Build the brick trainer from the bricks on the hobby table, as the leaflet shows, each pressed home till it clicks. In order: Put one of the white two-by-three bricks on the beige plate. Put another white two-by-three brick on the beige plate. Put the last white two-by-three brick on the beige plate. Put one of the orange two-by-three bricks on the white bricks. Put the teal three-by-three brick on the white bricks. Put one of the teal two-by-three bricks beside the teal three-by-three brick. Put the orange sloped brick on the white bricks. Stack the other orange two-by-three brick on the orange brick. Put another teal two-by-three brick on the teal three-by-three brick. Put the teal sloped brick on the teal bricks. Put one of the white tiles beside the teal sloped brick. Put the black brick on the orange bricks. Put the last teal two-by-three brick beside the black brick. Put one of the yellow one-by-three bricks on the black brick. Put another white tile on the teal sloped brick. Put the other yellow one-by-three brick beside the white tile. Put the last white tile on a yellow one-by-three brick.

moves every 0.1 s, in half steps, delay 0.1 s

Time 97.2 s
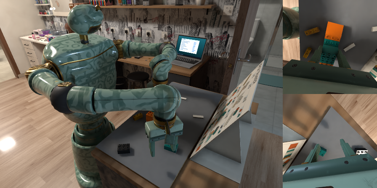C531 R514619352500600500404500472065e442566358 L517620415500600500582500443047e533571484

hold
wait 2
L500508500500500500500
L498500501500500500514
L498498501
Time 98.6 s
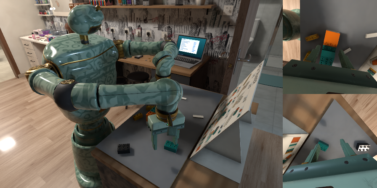C531 R518616362500600500404500472065e447563363 L524616424500600500583500445061e537569497

R536494600 L567490591500494500500
R536496600 L567494591501494502500
R537500602502500499500 L567498591501492502500e502514587
R535506603 L566504589502492499500
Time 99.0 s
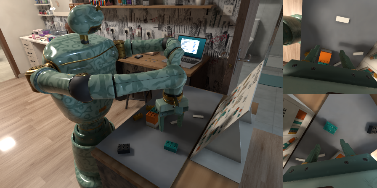C531 R526615382500600500404500472065e455563374 L538614443500600499586500449066e538570517

R535512598 L564512585502494499500
R530524587 L550522568500496500500
R525532570 L535528548
R513528540 L518520525502498499500
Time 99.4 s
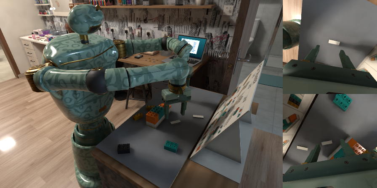C531 R533619402499600500404500472065e463567388 L550618458499600499588500452066e537574530

R504516514
R500506500
hold
hold
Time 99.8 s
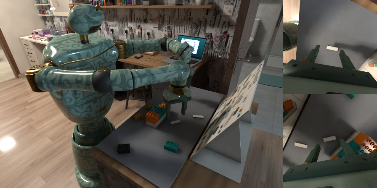C531 R534622405500600500404500472065e463568390 L551619460500600500588500453066e537574530

R498500501
hold
hold
hold
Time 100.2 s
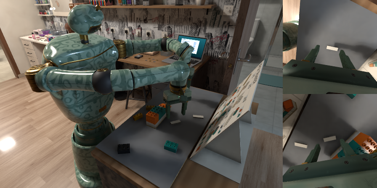C531 R534622405500600500404500472065e463568389 L551619460500600500588500453066e537574530

R498520501
R497540499500500500489
R497544499
R500534500
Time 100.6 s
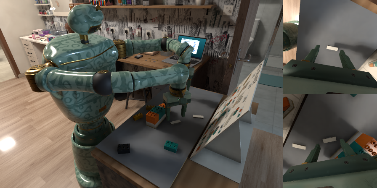C531 R534628405500600500404500472054e463572389 L551619460500600500588500453066e537574530

R498518501
R498508501
hold
hold
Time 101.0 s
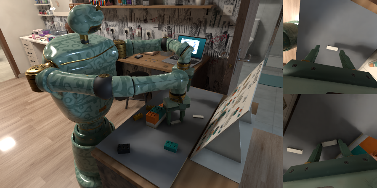C531 R534632405500600500404500472054e463573389 L551619460500600500588500453066e537574530

R498498501499500498494
hold
hold
R500500500
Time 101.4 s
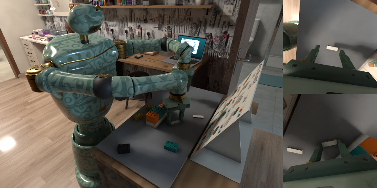C531 R534632405501600500404501472048e463573388 L551619460500600500588500453066e537574530

R500500500500500500460
R498500501500500500460
R498494501500500500490
R498476501500502500490
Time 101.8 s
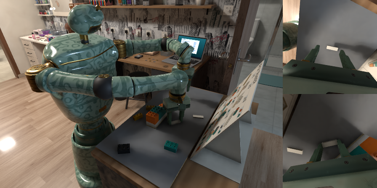C531 R534632405500600500404500472047e463573388 L551619460500600500588500453066e537574530

R499456503500506500490
R497446503500518500500
R495444504500530500500
R493446508498536501500
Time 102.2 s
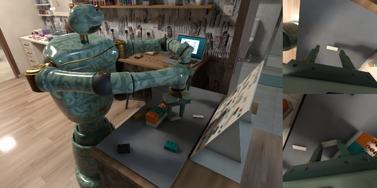C531 R534622406501600500401501484047e463568388 L551619460500600500588500453066e537574530

R490446511499536503500
R488446516501536502500
R483450521500536500500
R478456525500536500500
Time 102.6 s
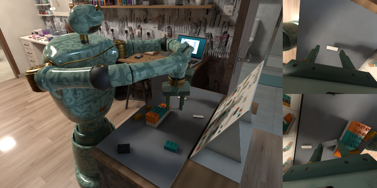C531 R532612408500600500400500507047e462561388 L551619460500600500588500453066e537574530

R474464531500536500500e492488488
R469478538500536500500
R468496541500536500500
R470514540501536502500
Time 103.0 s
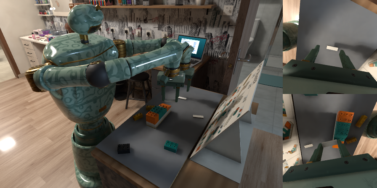C531 R526606415501600499405501533047e460560385 L551619460500600500588500453066e537574530

R473530534501536502500
R480544524500530500500
R487550515500522500500
R493540508500512500500
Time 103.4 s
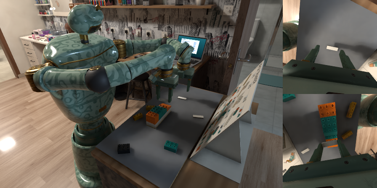C531 R522613421500600500416500554047e460566383 L551619460500600500588500453066e537574530

R497522503
hold
hold
hold
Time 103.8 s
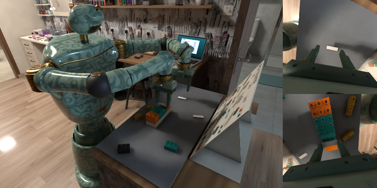C531 R521618422500600500418500557047e460568382 L551619460500600500588500453066e537574530

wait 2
R496506495501502502500
R494512492503502503500
R491510491
R493506494501500502500
R495502498
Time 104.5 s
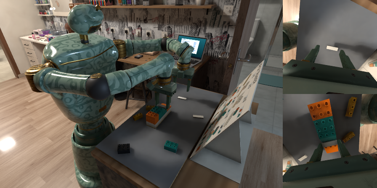C531 R520620420499600501418498557047e460570381 L551619460500600500588500453066e537574530

R496500502
R500500500
R504502498
R502508499
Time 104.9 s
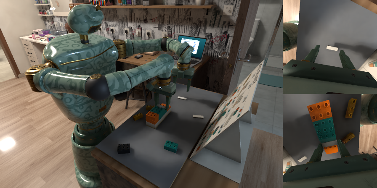C531 R520620420498600501418498557047e460570381 L551619460500600500588500453066e537574530

R498516501
R498516501
hold
hold
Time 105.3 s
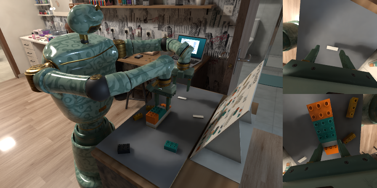C531 R520621420498600501418498557047e460570381 L551619460500600500588500453066e537574530

R498504501
R498500501500500500514
R498498501
hold
hold
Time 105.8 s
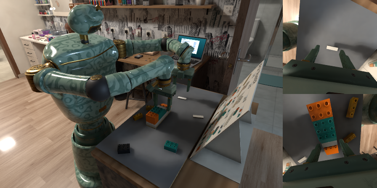C531 R520621420498600501418498557061e460570381 L551619460500600500588500453066e537574530

R497494499
R494474492500496500500
R485452481500490500500
R463444457500482500500
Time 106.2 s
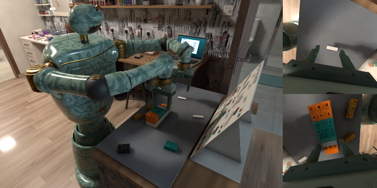C531 R519616418498600501416498555061e458567379 L551619460500600500588500453066e537574530

R445450430500474500505
R433468414500470500500
R427484410500468500500
R425498411500468500500
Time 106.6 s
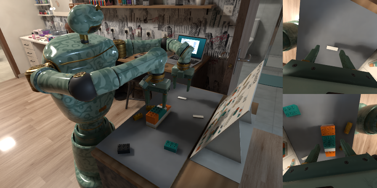C531 R506609402500600500407499537066e446562363 L551619460500600500588500453066e537574530

R426506408500468500500
R426514408501468502500
R427520410501468502500
R427526410500468500500
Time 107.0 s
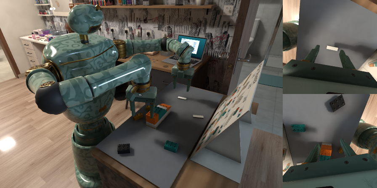C531 R493611386500600501401500517066e428562348 L551619460500600500588500453066e537574530

R429532414498470501500
R438542425498474501500
R452548441501480502500
R469538466501490502500
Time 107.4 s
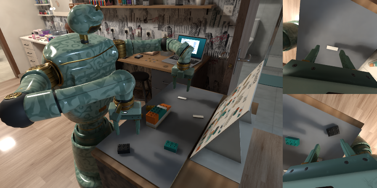C531 R480618369501600500400501497066e411566341 L551619460500600500588500453066e537574530

R488520488
R497506499
hold
hold
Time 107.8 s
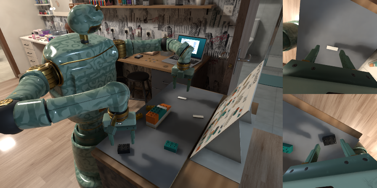C531 R477622366500600500400500494066e409568340 L551619460500600500588500453066e537574530

hold
hold
R501518502
R503538501
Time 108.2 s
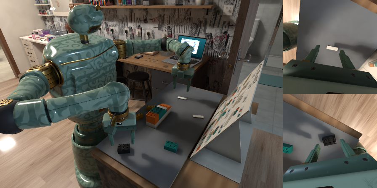C531 R478625366500600500400500494066e409568340 L551619460500600500588500453066e537574530

R500542500
R500532500
R498520501
hold
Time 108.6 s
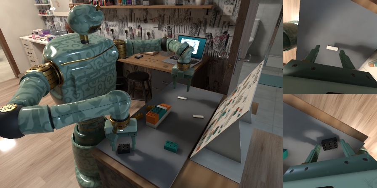C531 R478631366500600500400500494066e410572340 L551619460500600500588500453066e537574530

R498502501
hold
R498500501499500498460
R500498500499500498460
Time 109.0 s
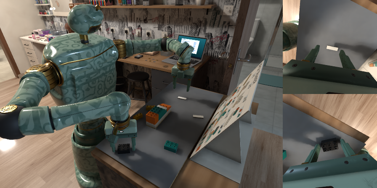C531 R478631366500600500400500494064e410572340 L551619460500600500588500453066e537574530

R500498500500500500460
R498498501500500500490
R499484503500502500490
R501460502500504500490
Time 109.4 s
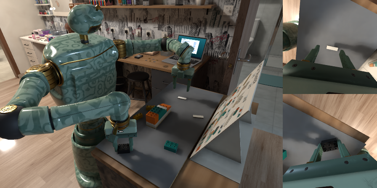C531 R478630366500600500400500495047e410572340 L551619460500600500588500453066e537574530

R509432511500512500500
R520412524500526500500
R535410544498536501500
R548422559498538501500
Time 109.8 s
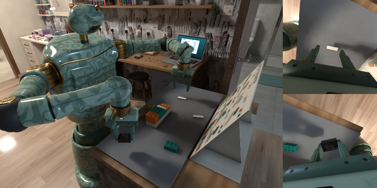C531 R482614370501600500401501511047e415564342 L551619460500600500588500453066e537574530

R559442572500538500500
R566460580500538500500
R570478587500538500500
R570494589500538500500
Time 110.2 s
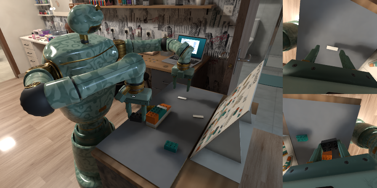C531 R495605386499600499407500538047e432560352 L551619460500600500588500453066e537574530

R565514583501536497500
R555534570501530497500
R536538547501518497500
R518528520
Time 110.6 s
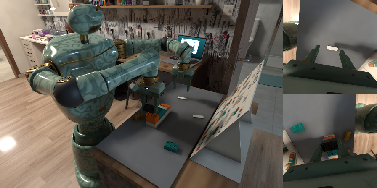C531 R507611402500600500418500557047e446564362 L551620460500600500588500453066e537574530

R504514505
hold
hold
hold
hold
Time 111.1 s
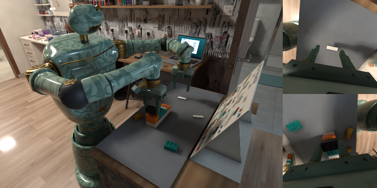C531 R507612402500600500418500557047e446565362 L551619460500600500588500453066e537574530

hold
R499506498500502500500
R499514498497502499500
R500514500
hold
R496502502
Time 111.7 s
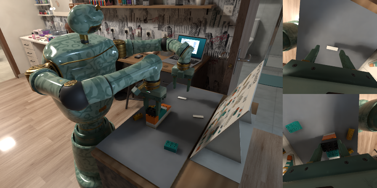C531 R507614401501600499418501557047e447566362 L551619460500600500588500453066e537574530

R494500501
R495500498
R498500496
R503500497
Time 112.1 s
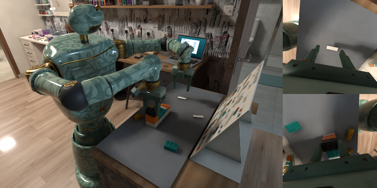C531 R507615401501600499418501557047e446566362 L551619460500600500588500453066e537574530

R504502498
R503512501500500500500
R499524503
hold
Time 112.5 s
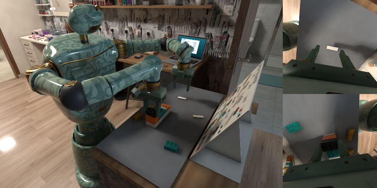C531 R507615401500600499418501558047e446567362 L551619460500600500588500453066e537574530

R500518500
hold
hold
R500508500
R498500501500500500514
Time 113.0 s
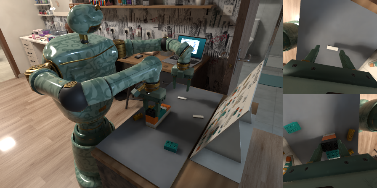C531 R507616401500600500418501558047e446567362 L551619460500600500588500453066e537574530

R498498501
hold
hold
R500494500
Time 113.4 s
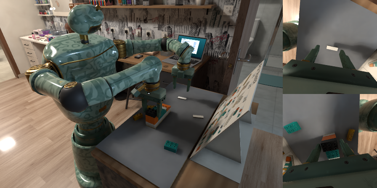C531 R507615401500600500418501558061e446567362 L551619460500600500588500453066e537574530

R503476492
R509458481500498500500
R523454453500494500500
R536464425500492500505
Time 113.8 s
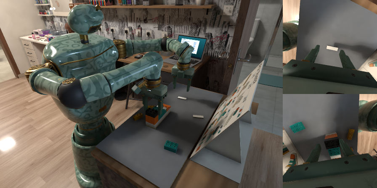C531 R509609396500600500417501556061e446562362 L551619460500600500588500453066e537574530

R544486408500490500500
R545508405500490500500
R544528408500490500500
R540544414500492500500
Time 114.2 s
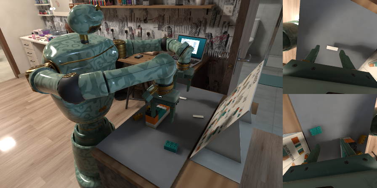C531 R518609377500600501414499550066e447561364 L551619460500600500588500453066e537574530

R533562433497492499500
R522570455497494499500
R510552478
R503526492
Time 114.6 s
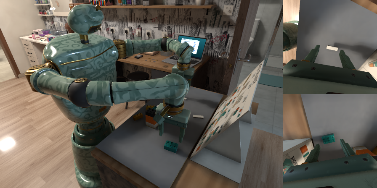C531 R523621367499600500412499547066e451568368 L551619460500600500588500453066e537574530

R500508500
hold
hold
hold
hold
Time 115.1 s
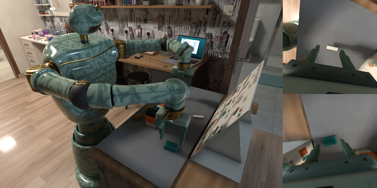C531 R524622367500600500412500547066e451569367 L551619460500600500588500453066e537574530

R501518502500498500500
R501536502
R499542503
R498532501
